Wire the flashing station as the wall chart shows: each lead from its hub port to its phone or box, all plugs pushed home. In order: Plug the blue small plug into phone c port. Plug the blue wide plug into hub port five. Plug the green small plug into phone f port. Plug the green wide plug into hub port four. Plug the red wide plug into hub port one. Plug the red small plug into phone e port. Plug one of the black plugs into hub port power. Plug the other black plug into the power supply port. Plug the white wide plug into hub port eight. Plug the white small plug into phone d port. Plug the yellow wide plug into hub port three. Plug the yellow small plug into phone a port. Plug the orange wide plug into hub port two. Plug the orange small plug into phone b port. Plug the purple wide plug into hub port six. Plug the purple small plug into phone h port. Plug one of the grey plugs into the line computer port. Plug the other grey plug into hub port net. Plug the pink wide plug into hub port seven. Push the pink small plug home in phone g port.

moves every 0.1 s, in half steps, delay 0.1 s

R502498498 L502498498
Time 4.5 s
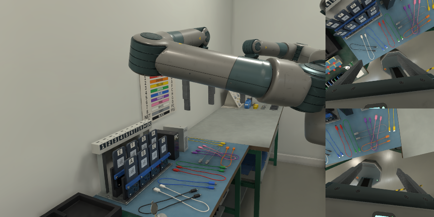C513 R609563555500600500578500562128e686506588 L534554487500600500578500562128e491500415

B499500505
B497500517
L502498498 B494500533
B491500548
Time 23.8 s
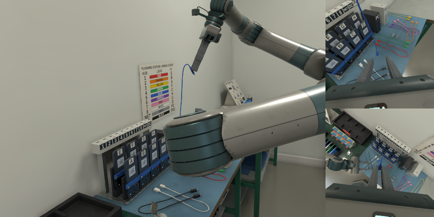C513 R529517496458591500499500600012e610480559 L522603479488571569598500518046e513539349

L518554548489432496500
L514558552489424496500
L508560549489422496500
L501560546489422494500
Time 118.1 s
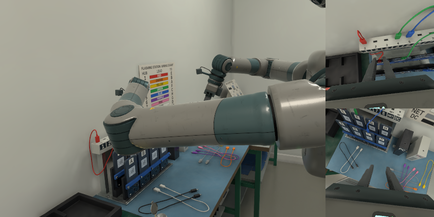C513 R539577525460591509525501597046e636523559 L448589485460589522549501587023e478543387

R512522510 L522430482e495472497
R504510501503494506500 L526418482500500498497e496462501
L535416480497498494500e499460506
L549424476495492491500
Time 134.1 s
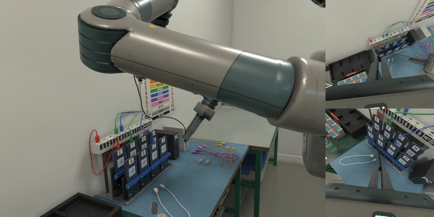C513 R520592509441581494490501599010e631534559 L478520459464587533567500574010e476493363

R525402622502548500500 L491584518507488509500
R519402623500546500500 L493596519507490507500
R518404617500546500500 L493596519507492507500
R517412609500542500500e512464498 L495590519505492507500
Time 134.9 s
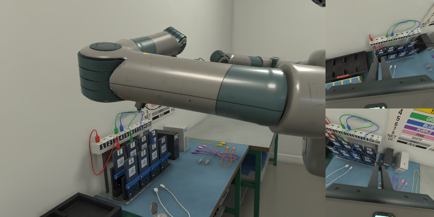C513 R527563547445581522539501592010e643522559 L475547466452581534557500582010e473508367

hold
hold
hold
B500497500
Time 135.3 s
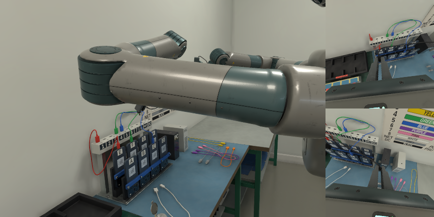C513 R527561548446581524541500591010e643522559 L475549466452581534557500582010e473509367

B500488500
R502498500 B500476500
B500464500
B499454500
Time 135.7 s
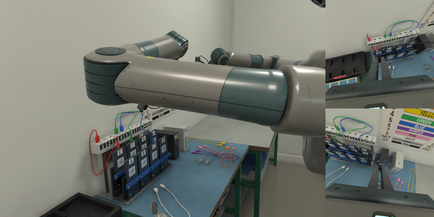C513 R530561554446581525541499591010e645522564 L478549471452581534557499582010e475509372

B499447500
B499443499
B499441499
B499441500
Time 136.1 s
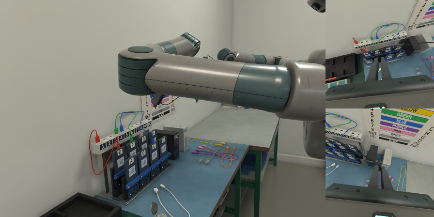C513 R545561578446581524541500591010e661522589 L492548496452581534557500582010e490509397

B500445500
B500452500
B499461500
B499471500
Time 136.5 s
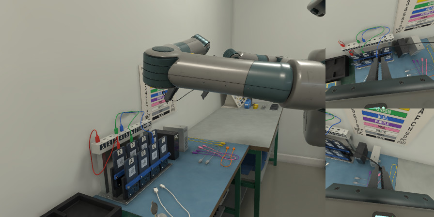C513 R556561598446581524541501591010e671522607 L503549515452581533557500582010e501509415

B500483500
hold
hold
hold
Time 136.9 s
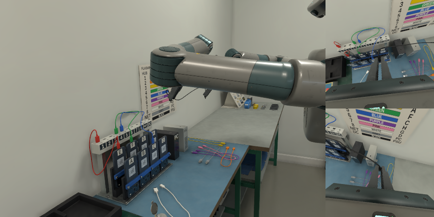C513 R557561600446581524541500591010e673522611 L505549518452581534557500582010e503509419

R504498499500502500500
hold
hold
L502498498
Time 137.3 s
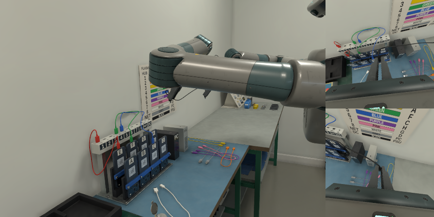C513 R558561601446581524542500591010e673522611 L505548518452581534557500582010e503509419

hold
hold
hold
hold
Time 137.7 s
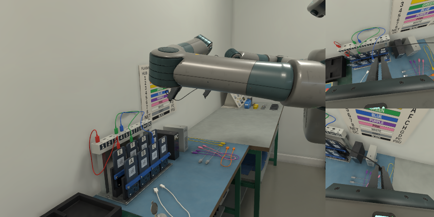C513 R558561601446581525542500591010e673522611 L505549518452581534557500582010e503509420

hold
R495494505 L491500509
R486490514500498502500 L480504525502498502500
R475486532503494504500 L460510555503496504500
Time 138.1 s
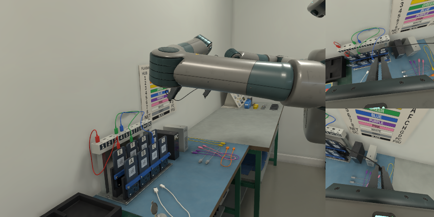C513 R557561601446581524542500591010e673522611 L504549519452581534557500582010e503509420

R463482548503492504500 L444516582505494507500
R455476562503490506500 L429518602505492509500
R450474567503490506500 L423520613505492509500
R450472567503490508500 L419522614505492509500
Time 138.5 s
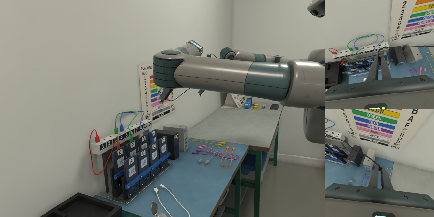C513 R549557612443579522536500593010e670522611 L492552536448579532553500585010e506512433

R451474562503490508500 L422524609507494509500
R460482553503492506500 L431534592507494509500
R470494539503494504500 L444542571
R481506521503496504500 L460556545503498506500
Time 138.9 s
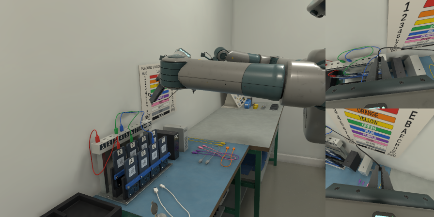C513 R542555621440577519531501595010e666522611 L481557552444576532550500587010e510514444

R491516507 L471564525
R498522500 L479566511
R502524498 L485564506502500502500
R501520496 L488550504
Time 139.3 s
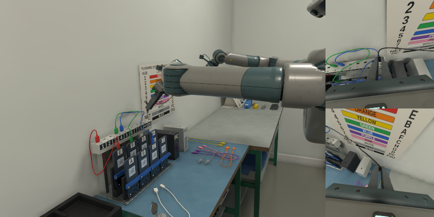C513 R540559623439576519530500595010e666524611 L475570558442575533549500587010e512522450

R501512496 L494536503
L496518501
R502500498
hold
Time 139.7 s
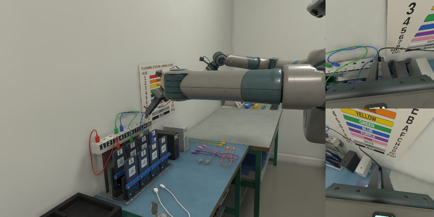C513 R540561623438576519530500595010e666525611 L474575558442575533549500587010e512525451

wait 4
R499496496
hold
hold
hold
L500504498
L496512499
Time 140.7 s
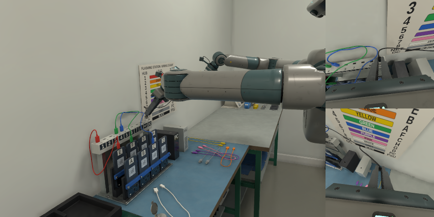C513 R540561623438576519530500595010e666525611 L474575558442575533549500587010e512525451

L492516501
L488514504
L488510504
L490506502
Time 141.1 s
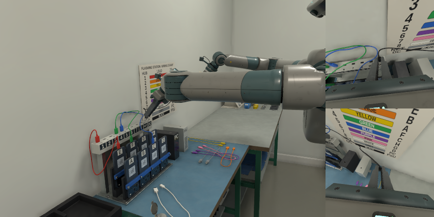C513 R540561623438576519530500595010e666525611 L473578559442575533549500587010e513527452

L494502501
L496502499
L498504498
L500506498
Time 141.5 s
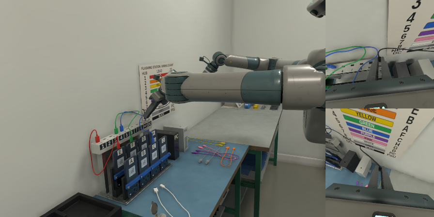C513 R540561623438576519530500595010e666525611 L471579560442575533549500587010e513528452

L501510496500500502500
L501514496
L503520495503500504500e500524500
Re494494499 L503524495503500504500e502528498
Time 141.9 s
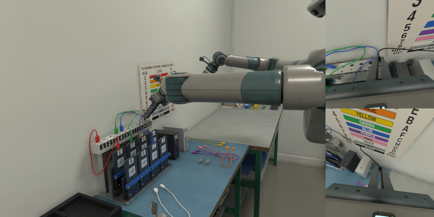C513 R540560623438576519530500595010e666525611 L471580560441574533549500587010e513528452

L503526495503500504500
L503526495502500502500
hold
hold
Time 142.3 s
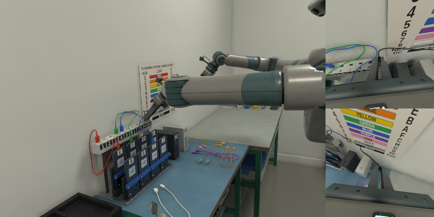C513 R540560623438576519530500595010e666524611 L472581560438570536549500587010e513532450

hold
L501512496
L501506496
L501502496
L501498496
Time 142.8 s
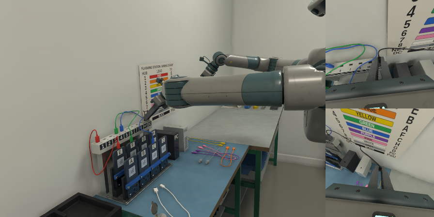C513 R540561623438576519530500595010e666524611 L472581560438570536549500587010e512532450

L503496495
L503494495
hold
hold
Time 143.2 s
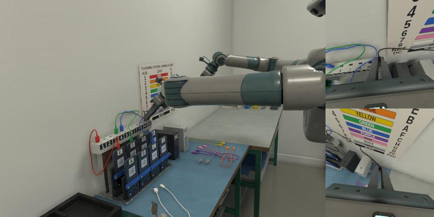C513 R540561623438576519530500595010e666524611 L472581560439571535549500587010e512531450

hold
L501496496500500500511
hold
hold
L505494495
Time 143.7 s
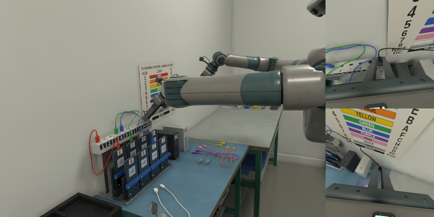C513 R540560623438576519530500595010e666524611 L472581560439571535549500587021e512531450

L509488493
L520470487
L529454481
L537436476
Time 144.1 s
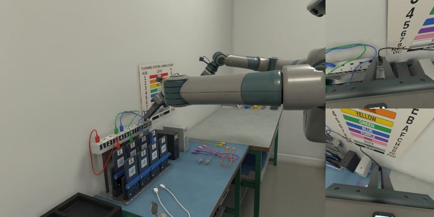C513 R540561623438576519530500595010e666524611 L474578559439571535549500587021e512528449

R501498494 L542426471498500498500
R493506483500504498500 L553426461495500491500
R483518466499508494500 L567434449489500483500
R466538440496512490500 L586454430486500474500
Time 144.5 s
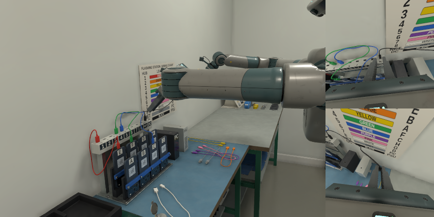C513 R540561623439577520531500595010e665524611 L480568555440572535549500587021e510522446

R451552421496518488500 L606474413481500467500
R442564404494520487500 L618486403478500463500e490486473
R440570400494522487500 L626492397476500461500
R446572411496520488500 L630492397475500459500
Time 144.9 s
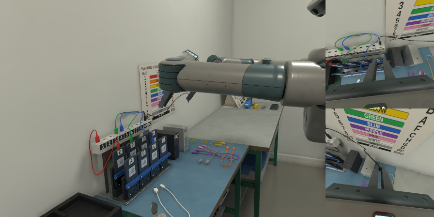C513 R532569611446581523539500592010e652525610 L497562542453584527549500587021e508516441

R454572428496516490500 L630492397475500459500e494470475
R469574454497510494500e437526484 L624492400478498461500e496460474
R480574475 L617490407478498465500e497448470
R489570492 L593492425481498471500e499462478
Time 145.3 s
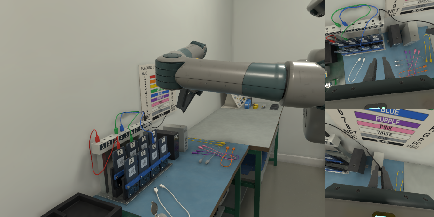C513 R524583598454585526549500587010e636529607 L519561525473595516550500587021e507512436

R491566497500500500500 L566494445486500478500
R494552501 L537498468492500485500
R496538501
R498518498
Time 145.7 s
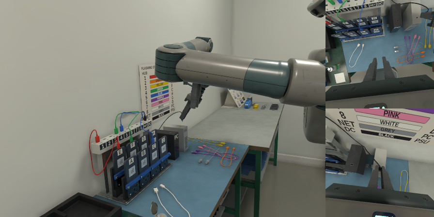C513 R522596598454585526549500587010e634535606 L532560514487599508549500587021e507507432

hold
hold
hold
hold
